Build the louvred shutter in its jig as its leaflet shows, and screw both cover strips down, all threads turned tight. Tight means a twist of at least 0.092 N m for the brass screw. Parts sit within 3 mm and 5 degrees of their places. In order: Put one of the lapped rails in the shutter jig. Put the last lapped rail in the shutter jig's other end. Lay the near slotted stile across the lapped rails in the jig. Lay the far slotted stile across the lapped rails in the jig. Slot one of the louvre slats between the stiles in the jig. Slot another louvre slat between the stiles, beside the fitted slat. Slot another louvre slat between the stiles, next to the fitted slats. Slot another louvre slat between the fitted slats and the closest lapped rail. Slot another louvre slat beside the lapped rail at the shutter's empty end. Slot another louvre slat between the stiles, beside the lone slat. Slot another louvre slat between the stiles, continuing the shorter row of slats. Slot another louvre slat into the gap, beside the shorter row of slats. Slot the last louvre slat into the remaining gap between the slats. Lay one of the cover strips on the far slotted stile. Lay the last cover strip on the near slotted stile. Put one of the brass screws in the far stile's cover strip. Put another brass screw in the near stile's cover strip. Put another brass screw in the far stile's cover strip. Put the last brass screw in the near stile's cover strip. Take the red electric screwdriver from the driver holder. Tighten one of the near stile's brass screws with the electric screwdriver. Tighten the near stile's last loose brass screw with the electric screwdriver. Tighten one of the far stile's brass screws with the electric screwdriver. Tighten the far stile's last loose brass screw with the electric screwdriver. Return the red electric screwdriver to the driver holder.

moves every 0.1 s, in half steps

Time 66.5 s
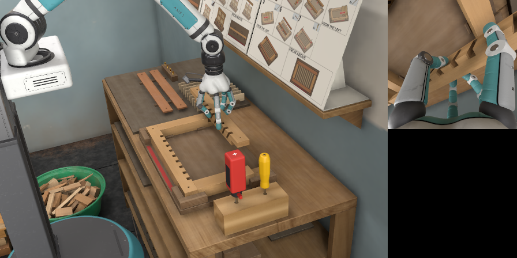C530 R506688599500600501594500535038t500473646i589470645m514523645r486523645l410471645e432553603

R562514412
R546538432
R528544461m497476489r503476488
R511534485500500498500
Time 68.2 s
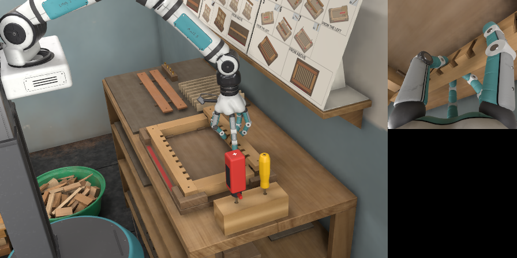C530 R516701586501600497594500535038t500473646i589469645m515522645r485522645l411470645e440570596

R497506505
R497502505m500476490r500476490
R497504503502500500500
R498508500504500501500
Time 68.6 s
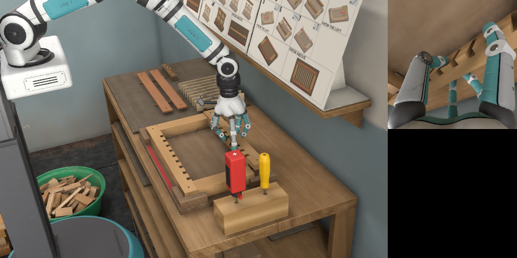C530 R515703587501600497594500535038t500473646i589469645m515522645r485522645l411470645e441570596

R500510498
R499512496m501476490r499476490
R497510497502500500500
R498506499502500500500
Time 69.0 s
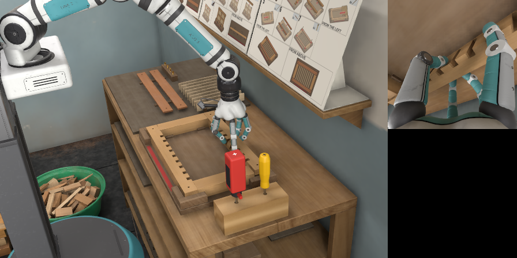C530 R516706586500600499594500534038t500473646i589470645m515522645r485522645l411470645e441573595

R498506499
R498504500
Rm502476490r498475490
hold
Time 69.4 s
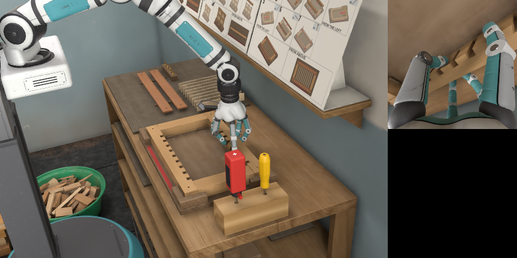C530 R516706586500600499594500534038t500473646i589470645m515522645r485522646l411470645e442574595

hold
R498496500
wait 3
R498498500t500522488m498484493r502484493
Rt500507497i500501500m500495498r500495498
Rt500499500i499500500m501500500r499500500l500499500
Ri501500500m501500500r499500500l500499500
Ri501500500m501500500r499500500l500501500
Rt500500499m501500500r499500500l500501500
Rt500497500i500501500m503502500r497502500
Rt500496500m504503500r496503500
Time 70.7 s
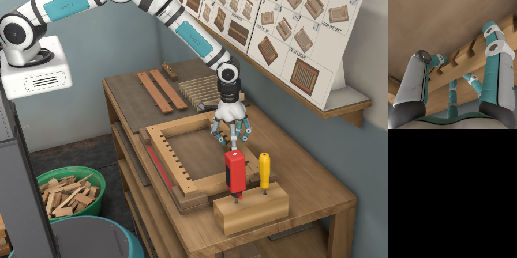C530 R516706587500600499594500534045t500469646i589469645m516525646r484525646l411470645e442573595

Rt500496500m504503500r496503500l500501500
Rt500499500m502502500r498502500
R500496498
R498486499m499500500r501500500
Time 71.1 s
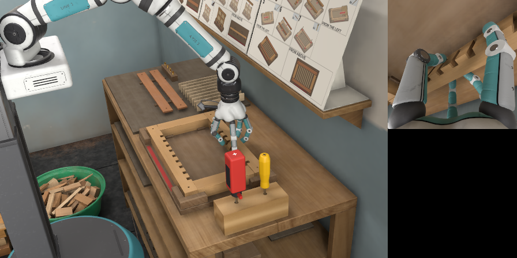C530 R516706586500600499594500534051t500467646i589469645m519527646r481527646l411470645e442573595

R498470500
R498446500
R498432500
R498442500i508498496m501500500r499501500l492498496
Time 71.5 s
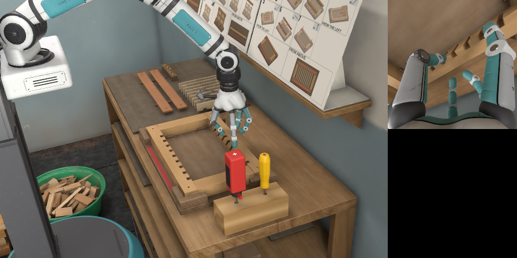C530 R516695586501600499594500534050t500467646i589470645m518527646r482527646l411470645e439567595

R498462500t500499500i515496491r498501500l485495491
R498482500i516496490m502501501l484495490
Ri515496489l486496490
Ri511497492l490497492
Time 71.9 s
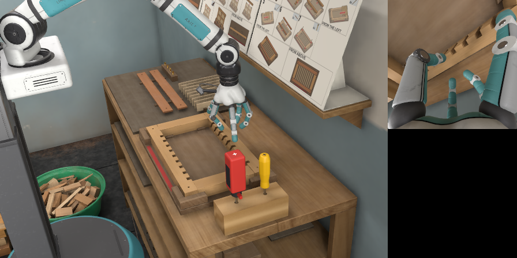C530 R516692587500600499594500534052t500466646i607465634m520528646r480528646l394465635e437564596

Rt500499500l492498494
Ri504499497 B500498500
Rl497499498 B500489499
B500474499
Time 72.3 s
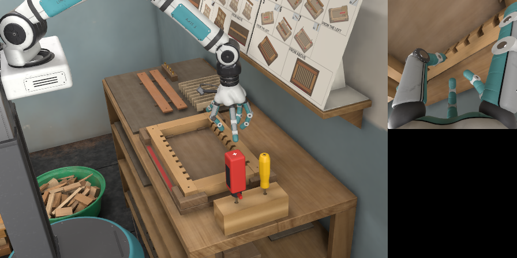C530 R516692584501600499594500534053t500465646i612464630m520528647r480528646l387463629e438564594

R501498494502500500500 B501462498
Rl499500499 B501460498
B500470498
hold
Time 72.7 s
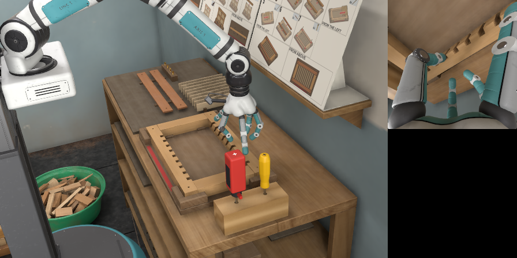C530 R522692568500600500594500534053t500465646i612464630m520528647r480528646l389464631e443564579

hold
hold
hold
hold
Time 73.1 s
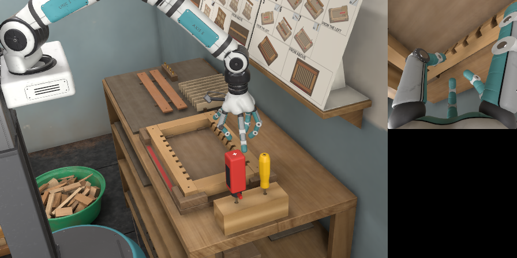C530 R521692570501600499594500534053t500465646i612464630m520528647r480528646l389464631e443563579

hold
hold
hold
R497498503500502500500
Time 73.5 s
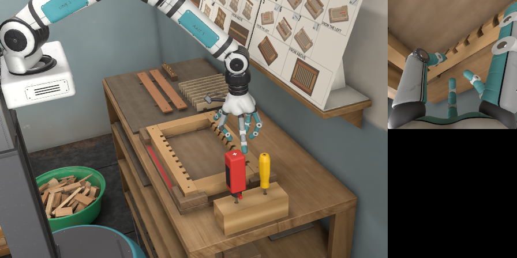C530 R521692570501600500594500534053t500465646i612464630m520528647r480528646l389464631e443564579

R493498516500508500500t500503500m498497500r501498500
R490496535500518500500t500506500m496494500r503495500
R480494566500534502500t500509501m494492500r505492501
R470494593501548504500t500511501m493490500r506491501
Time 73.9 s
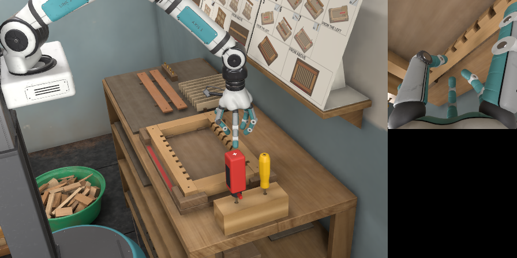C530 R519691580499600500599501516040t500472647i612464630m516522647r483523647l389464631e443562583

R467494612501556504500t500511500m493490500r507491500
R466494619501560504500t500511500m495493500r507491500
R466494619501562504500t500506499r504495499
R464494617503562503500t500504500m497497500r503496500
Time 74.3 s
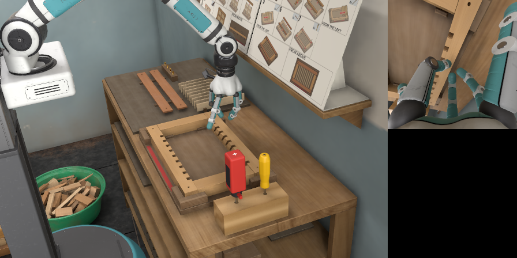C530 R512691605497600501596503472019t500483647i612464630m510514647r489514647l389464631e440558595

R464494617505562503500t500505497m496495497r503496497l499500499
R466494619504562501500t500501500m499498500r501499500l498499498
R466494619504562501500r501499500
R464494617505562503500m501501501
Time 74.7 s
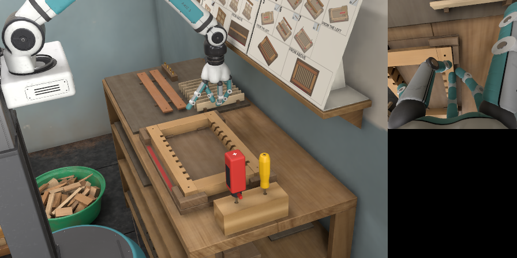C530 R504690631497600504573505432014t500485646i612464630m509512647r491513646l388464630e437555607

R466494617505562503500
R467502612504560501500
R471524595504552501500
R477544571504538501500
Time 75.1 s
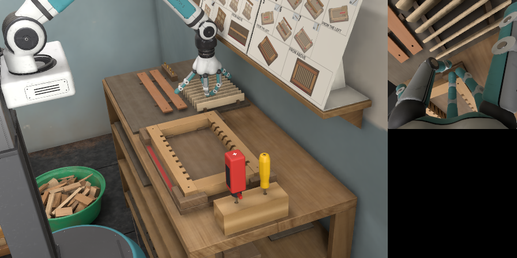C530 R498693653498600508541508409014t500485647i612464630m509512647r491512647l387463629e434556618

R489544540502522500500
R495532514502510500500
R498516500
hold
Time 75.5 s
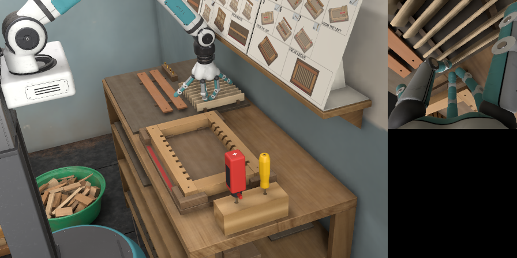C530 R497699657499600508534508406014t500485647i612464630m509512647r491512647l387463629e435561622

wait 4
R499498496
hold
R499498496
hold
hold
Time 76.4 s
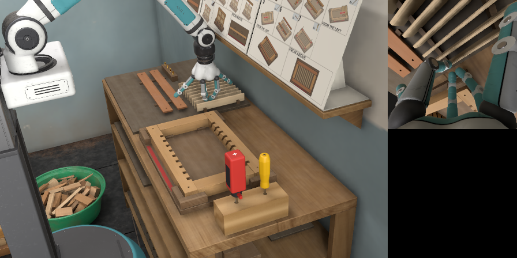C530 R497699656499600509534509406014t500485647i612464630m509512647r491512647l387463629e435561622

R498504499493500497500
R498512500486500495500
R497522503484500493500
R496528501488500494500
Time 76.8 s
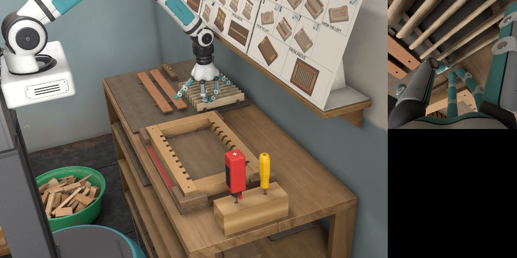C530 R497702657502600501534500406014t500485647i612464630m509512647r491512647l387463629e435563625

R496524499493500497500
R500514498
hold
hold
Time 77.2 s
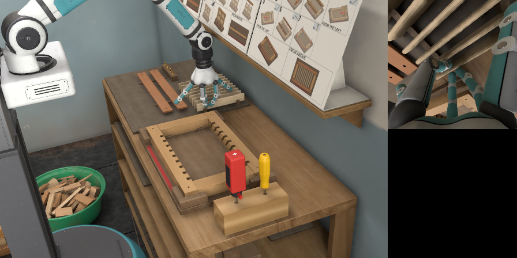C530 R497706657503600498534497406014t500485647i612464630m509512647r491512647l387463629e436566626

hold
Rt500503500m498497500r502497500
Rt500505500m497496500r503496500
Rt500505500m497496500r503496500
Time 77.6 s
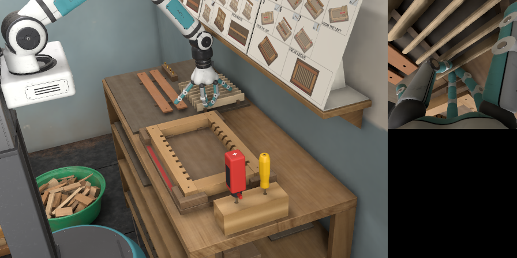C530 R497706657503600498534497406010t500487647i612464630m508510647r492510647l387463629e436566626

Rt500505500m496495500r503496500
Rt500500499m498498500
Rt500511493i499500501m493491493r507491493l502501501
Rt500522484i496501503m487483485r512483485l504501504
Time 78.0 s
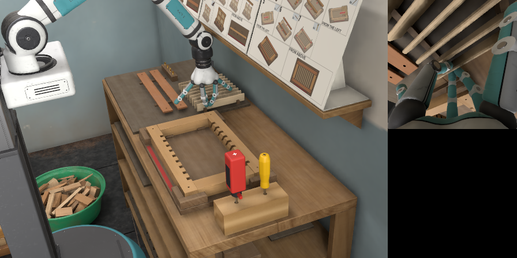C530 R497706657503600498534497406006t500489647i612464630m507508648r493508648l387463629e436566626

Rt500529478i494502506m483478479r516478479l507502506
R500490498i494502505m484479480l507502506
R500478498i494502505r515480481l507502505
R499458494i494502505l506502505
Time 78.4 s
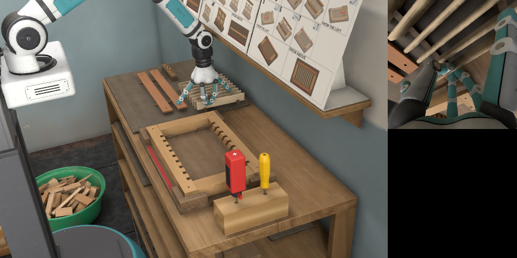C530 R497704657503600498534497406003t500491646i606466635m506507646r494507646l396466637e435565626

R497434488i494502505
R494428464504500501500i494502504l505502503
R491444424511500504500i497501502l503501502
R489468390518500506500
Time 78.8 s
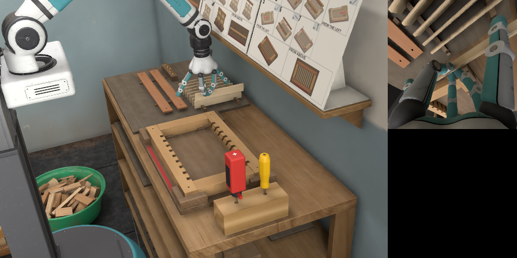C530 R496692649502600502535501406002t500491646i599468641m506507646r494507646l402468641e431554619

R487486374520500508500i497501502l503501502
R486496370520500508500
R484498370518500508500
R484498368518500506500
